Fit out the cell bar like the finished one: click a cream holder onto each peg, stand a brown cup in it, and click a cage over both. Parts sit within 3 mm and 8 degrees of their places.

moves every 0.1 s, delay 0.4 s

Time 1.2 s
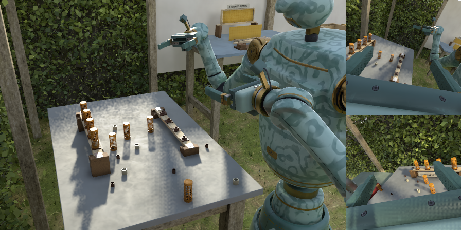C525 R497580576442506419420516558110e561640601 L532575453452507588587491548110e605614370

hold
R501497500e505497504 L501497500
R501491500e513488511 L501491500e502490500
R502484501e519479515 L502483501e503482500
R502477501e519472516 L502477501e503476501
R502473501500500501500e516468516 L502473501e502473501
R501472500e513468514 L500472500e501473501
R500476500e511471510 L500476500e502476502
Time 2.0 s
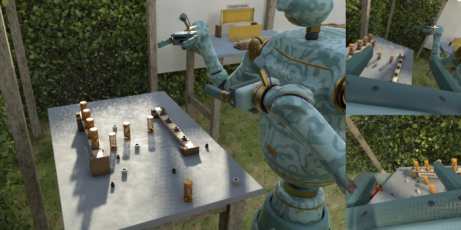C525 R497577576442506419420516558110e563637603 L532573453452507588587491548110e605612370

R500478500e510473508 L500478500e503477502
R500478500e509473508 L500478500e503477501
R501479500e509474507 L500479499e503478501
R500480500e508474507 L500480500e503478502
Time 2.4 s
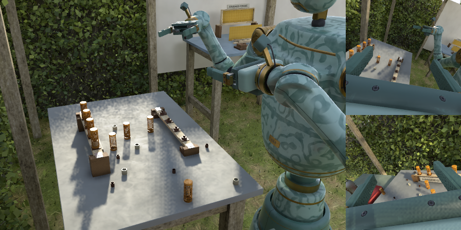C525 R498566576442506419420515558110e570624610 L533561453452507588587491548110e606601370

R500480500e508474506 L500480500e503478502
R500481500e509474506 L499481500e503478502
R500485500500500499500e511476505 L499486499e505480502
R499492499e509483505 L500492499e504488501
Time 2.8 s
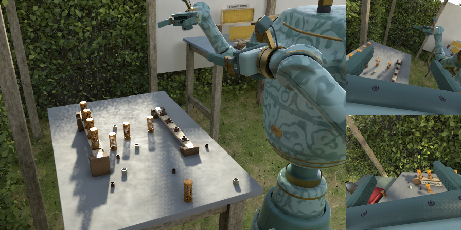C525 R498557576442506419420515558110e574613613 L533552453452507588587491548110e607591371

Re505493504 L500498500e502495500
R500500500
hold
hold
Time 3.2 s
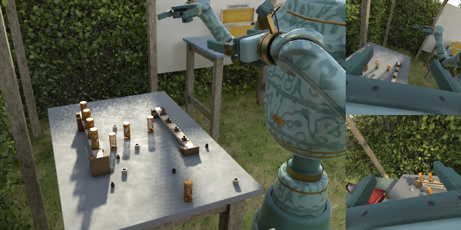C525 R497550576442507419420516558110e578602616 L532545453452507588587491548110e608582372

hold
B500498500
B501491500
B502482500
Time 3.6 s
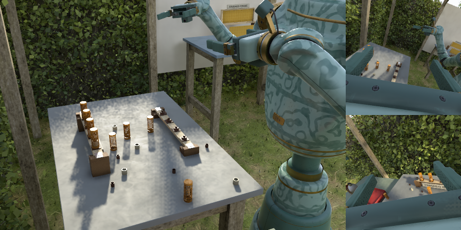C525 R497550576442507419420516558110e579600617 L532546453452507588587491548110e609581372

L499499503 B503473500
B504466500
B505459500
B506453500
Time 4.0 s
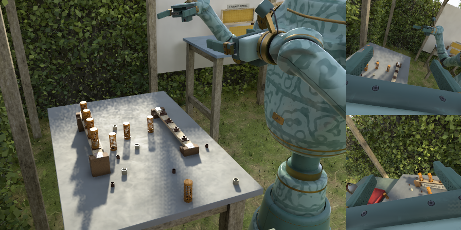C525 R497550577442507419420516558110e578600618 L532545454452507588587491548110e608581373

B506449500
B506446500
B506445500
B506446500
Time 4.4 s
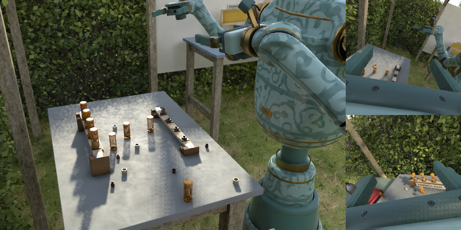C525 R490550592442507419420516558110e573600631 L525545469452507588587491548110e603581386

B506448500
B506451500
B505456500
B504463500
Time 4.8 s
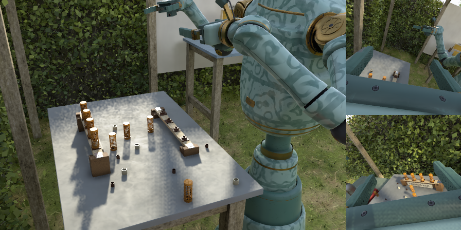C525 R481550614442507419420516558110e563600651 L516545491452507588587491548110e594581406

B503471500
B503479500
B502487500
hold
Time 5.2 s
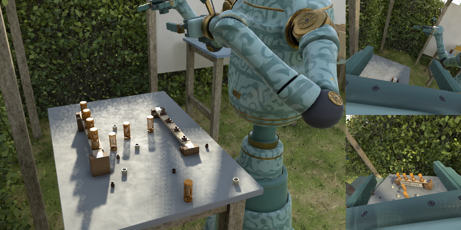C525 R472551632442507419420516558110e555600670 L507545509452508588587491548110e585581426

hold
hold
hold
hold
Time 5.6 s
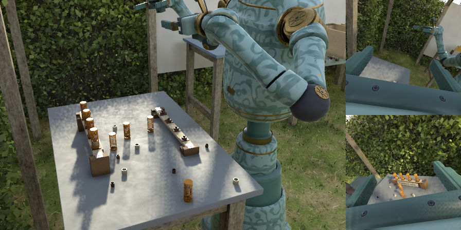C525 R469550639442507419420516558110e551600679 L504545516452508588587491548110e581581435

hold
R500499499
R499498495498499501500
R497496491495497503500e497503497
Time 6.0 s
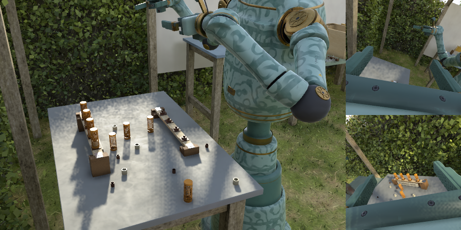C525 R469550639442507419420516558110e551600679 L504545516452507588587491548110e581581435

R494494488492495505500e495504495
R492491484489494506500e493505493
R490489480486494506500e491508490
R488488477483494506500e489509488
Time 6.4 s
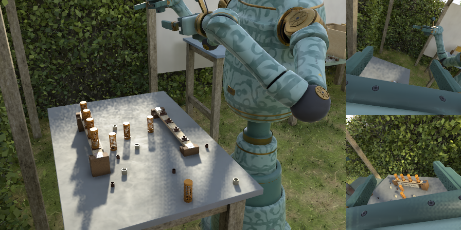C525 R469550638443504418420516557110e550600679 L504545516452507588587491548110e581581435

R484487476479495506500e487510486
R480486476476496504500e485511484
R475488475474498501500e483511482
R470492474473499498500e482510480
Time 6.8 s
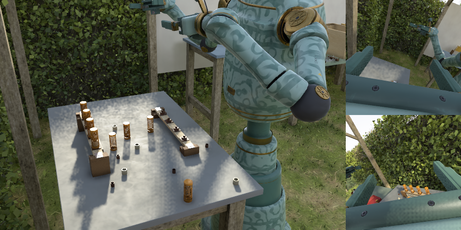C525 R465546630450486414414518547110e547602676 L504545516452507588587491548110e581581435

R464499471474501493500e481509478
R458509467476503487500e480508476
R455521460479503481500e479507475
R455534450484503476500e479505475
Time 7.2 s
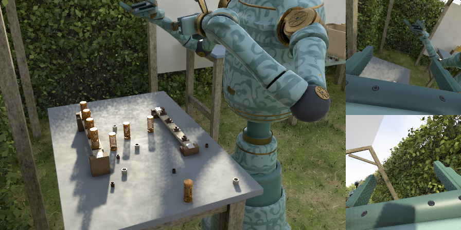C525 R455541620456455422410528534110e541607670 L504545516452507588587491548110e581581435

R458547438491502472500e478503474
R466560427498501470500
R478570420506499468500e478498476
R492577418515498470500e478494480
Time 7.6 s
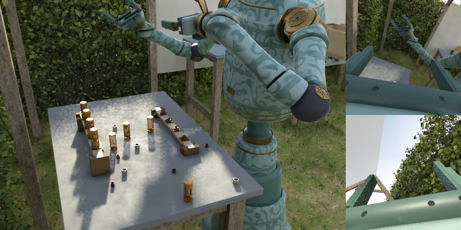C525 R437547604443442442420555523110e532610660 L504545516452507588587491548110e581581435

R503579427528498476500e478489485
R509575446538499485500e478485491
R514571463543498491500e479483495
R516568478544496495500e480483497
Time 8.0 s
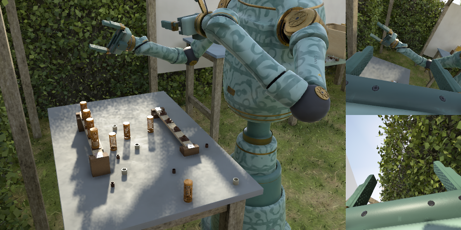C525 R423573573423471443450583524110e522611648 L504545516452507588587491548110e581581435

R516562490542495496500
R516555500539495497500
R515546507535494498500
R513538511531494498500
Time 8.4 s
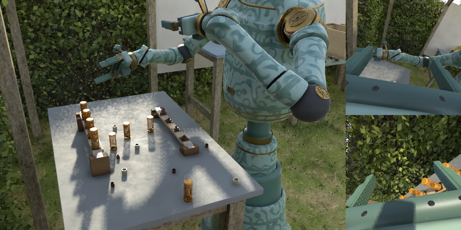C525 R427604552422520440466567566110e514606643 L504545516452507588587491548110e581581435

R510530513526495499500
R507522512520496499500e493492499
R505515509514497499500e494493499
R503507505508498499500
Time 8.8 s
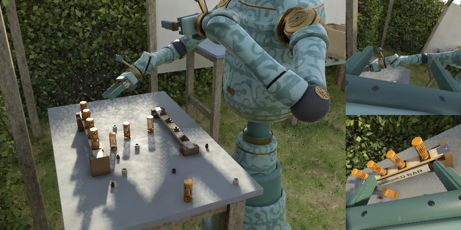C525 R433626553427552455463525589110e508601642 L504545516452507588587491548110e581581435

R502503502
hold
hold
hold
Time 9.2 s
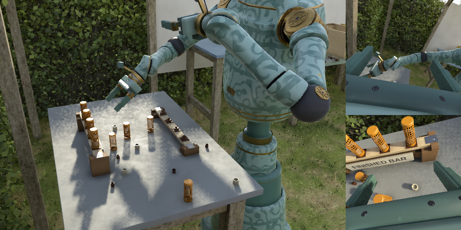C525 R435635558430564467458501591110e505597641 L504545516452507588587491548110e581581435

hold
hold
R501498500
hold
R500499500
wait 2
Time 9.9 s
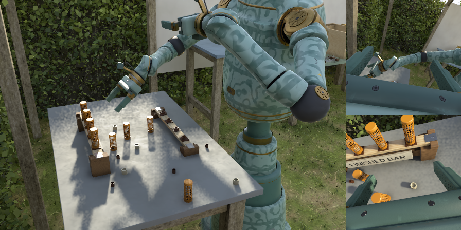C525 R436635558431564468458500591110e504597641 L504545516452507588587491548110e581581435

R499499503500500500460
R498499506500500500460
R498500506500500500460
R499502502500500500464
R501512498
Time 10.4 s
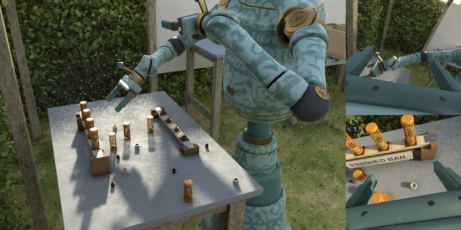C525 R436635558431564468458500591110e504597641 L504545516452507588587491548110e581581435

R503523496
R501535499
R499542504
R499541505
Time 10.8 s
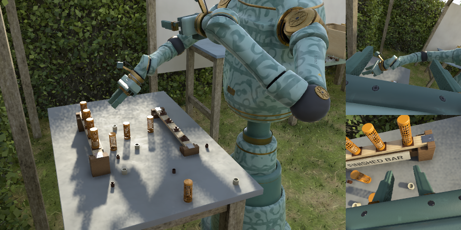C525 R435636560431564468458500591038e504597642 L504545516452507588587491548110e581581435

R500534504
R500524502
R501517500
R501509500
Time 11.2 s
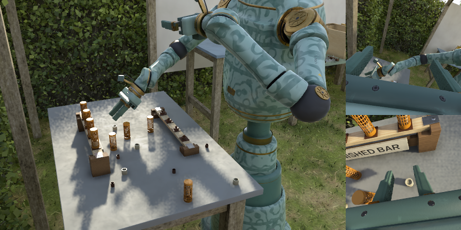C525 R435651560431565468458500591038e507601640 L504545516452507588587491548110e581581435

hold
hold
hold
R500499500500501500462
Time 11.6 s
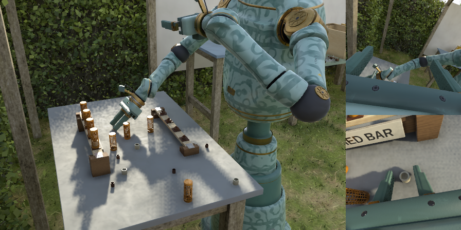C525 R435661560431565468458500591038e509604637 L504545516452507588587491548110e581581435

hold
R500499500500500500500
hold
R501493501
R502481501
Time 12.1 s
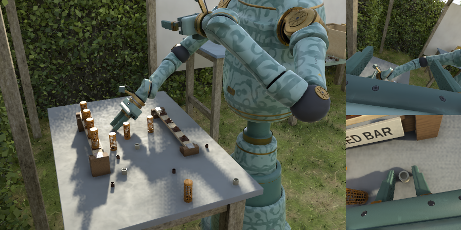C525 R434661560431564468458500591018e510605637 L504545516452507588587491548110e581581435

R507471504
R517466508
R529467513
R538471518
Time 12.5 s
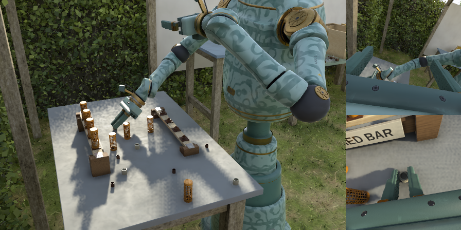C525 R435659561431565468458500591017e509604637 L504545516452507588587491548110e581581435

R544476520
R548481521
R549486522
R550491523
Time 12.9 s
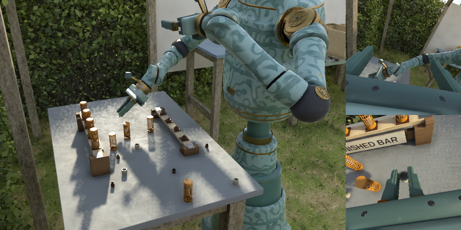C525 R444646564430564468458500591017e510601646 L504545516452507588587491548110e581581435

R550497522
R548503521
R539508518
R527512512
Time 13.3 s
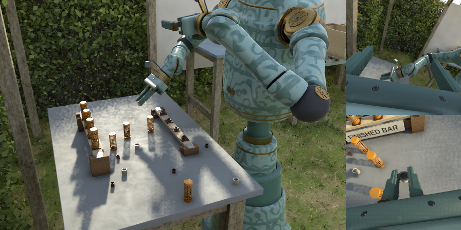C525 R464638573431564468458500591017e517600659 L504545516452507588587491548110e581581435

R515515506
R506516502
R502512501
hold
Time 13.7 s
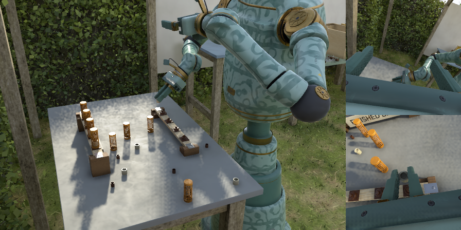C525 R482640580431564468458500591017e527599669 L504545516452507588587491548110e581581435

hold
R500500500
hold
R500504500
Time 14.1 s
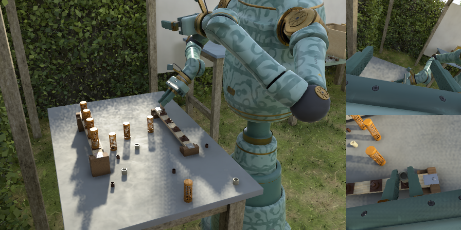C525 R485646581431564468458500591017e530600670 L504545516452507588587491548110e581581435

R500511499
R500514499
R500511500
R500509500
R500510500
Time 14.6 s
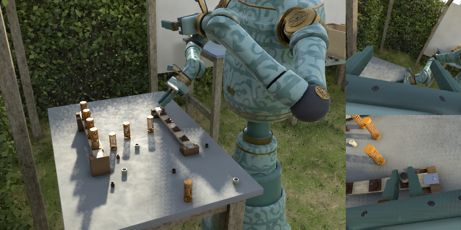C525 R484647581431564468458500591017e530600670 L504545516452507588587491548110e581581435

R500513500
R500515500
R500514500
R500515500
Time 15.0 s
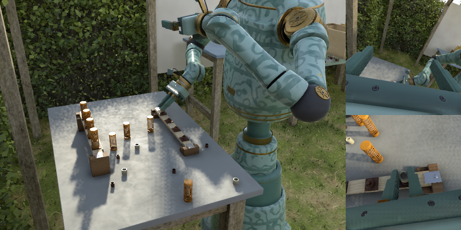C525 R484651581430564468458500591017e531602669 L505545516452507588587491548110e581581435

R500516500
hold
R500516500501500496500
hold
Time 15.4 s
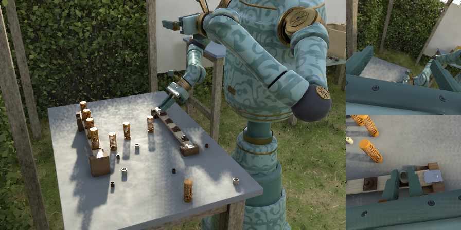C525 R484652581429562467458499591017e531602669 L505545516452507588587491548110e581581435

hold
R500512500
R500508500
R500503500
R500499500
hold
R500498500
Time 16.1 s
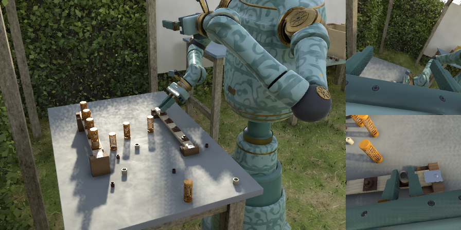C525 R484652581428562467458499591017e532603669 L505545516452507588587491548110e581581435

hold
hold
R500500500
hold
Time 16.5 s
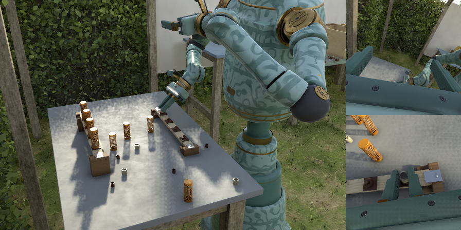C525 R484652581431564468458500591017e531602669 L504545516452507588587491548110e581581435

hold
hold
R500500500500500500521
hold
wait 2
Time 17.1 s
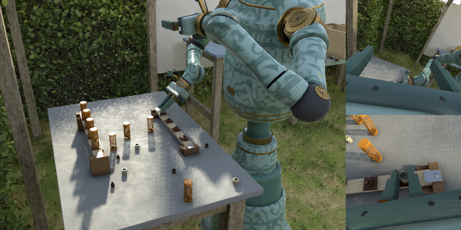C525 R484652581431564468458500591017e531602669 L504545516452507588587491548110e581581435

R500495501
R499483502
R495469504
R489458508500498500500
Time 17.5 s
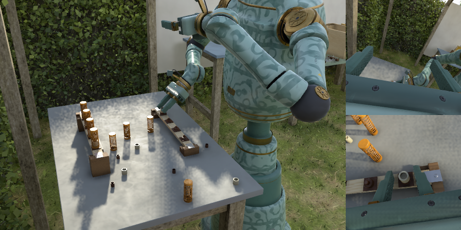C525 R484652581431564468458500591038e531602669 L504545516452507588587491548110e581581435

R484453513500497500500
R480451516500497500500
R478451517500497500500
R477453517500497501500
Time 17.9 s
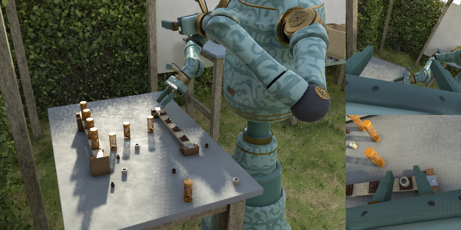C525 R483643582431564468458500591038e529600671 L504545516452507588587491548110e581581435

R478459516500497501500
R481469514500498500500
R486479511500498500500
R491490506
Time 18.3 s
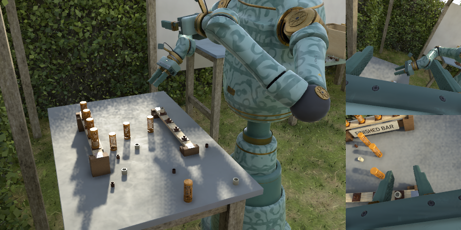C525 R474622589432564465454500589038e524584679 L504545516452507588587491548110e581581435

R495497503
R498502502
R499503501
hold
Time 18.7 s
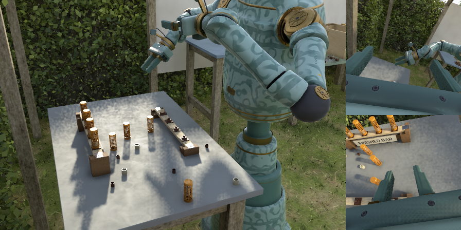C525 R467610595433564462451500587038e524571684 L504545516452507588587491548110e581581435

hold
hold
hold
L499498501502500501500
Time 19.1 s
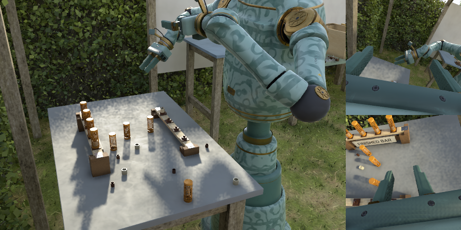C525 R466610595433564462451500587038e525570685 L504545516452507588587491548110e581581435

L496495503505501503500e496503502
L491492505509501505500e494504503
L484489505513500506500e491507506
L478489503516498507500e489510509
L470491500519495507500e487512511
L460497496520490506500e485514512
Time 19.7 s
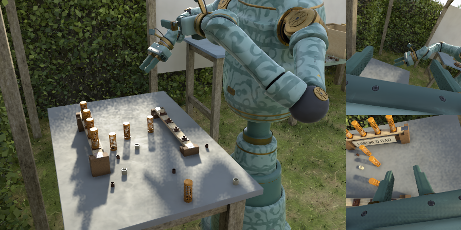C525 R466611595433564462451500587038e525570685 L504544517453504588588491547110e580582435

L450507492519484502500e484515514
L442523488516478497500e484515516
L438542488511474491500e484515518
L438564490505472485500e483515519
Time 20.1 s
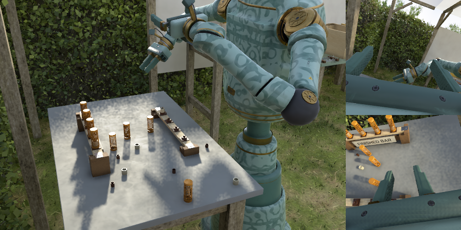C525 R466611595433564462451500587038e525570685 L494540518451480585587489547110e576585438

L444583494498473479500e483514520
L454600500489476473500e484513520
L470609506482481470500e485511520
L487612511478487468500e487510519
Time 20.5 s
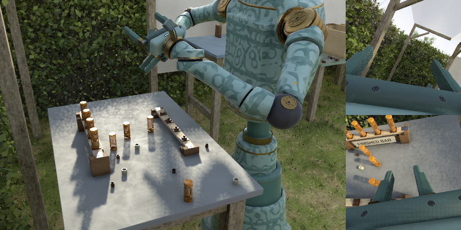C525 R466611595433564462451500587038e525570685 L471549514429465561570474566110e569592445

L502606513476493468500e488508518
R501500500 L514595514476498470500e489506516
L520581513478502474500e491505514
L522564510482504478500e492504512
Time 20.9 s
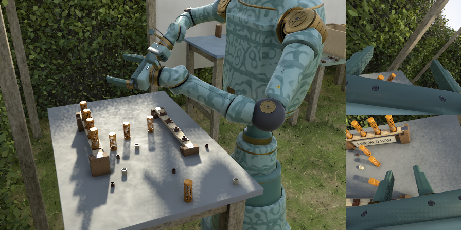C525 R466611595433564462451500587038e524570685 L451589514406500535533467588110e562598454

L520546507486504483500e494503509
L515528505491503489500
L508513502496502494500
L502503501
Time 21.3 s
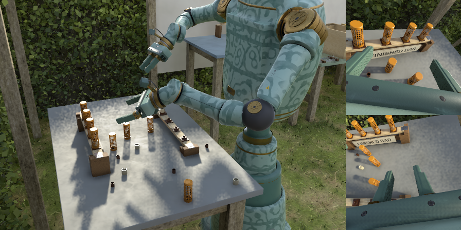C525 R466611595433564462451500587038e525570685 L455629520414547522518489598110e558601462

hold
hold
hold
hold
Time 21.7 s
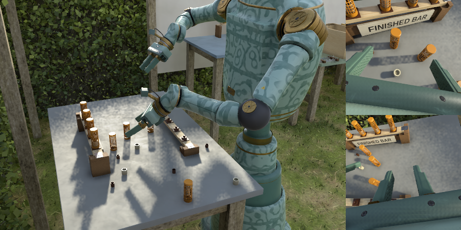C525 R466611595433564462451500587038e525570685 L461643522425564517522500598110e556602464

hold
hold
L501499500
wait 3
L503499498499500500460
L505499498499500500460
L504500498500500500460
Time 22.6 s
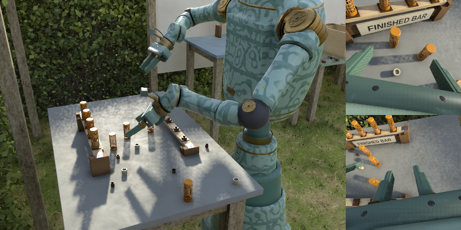C525 R466611595433564462451500587038e525570685 L461643522425564517522499597110e556602464

L501502499500500500466
L499513500
L499526501
L501534500
L504535499
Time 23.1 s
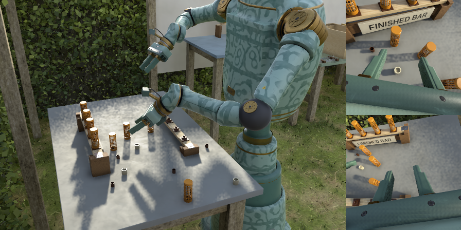C525 R466611595433564462451500587038e525570685 L463643521425564517522500597061e557602463

L503529499
L502521499
L501510500
L501503500
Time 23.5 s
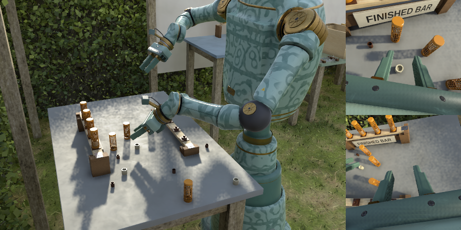C525 R466611596433564462451500587038e525570685 L462653521426565517522500597038e558605466

L500499500
hold
L500499500500499500463
hold
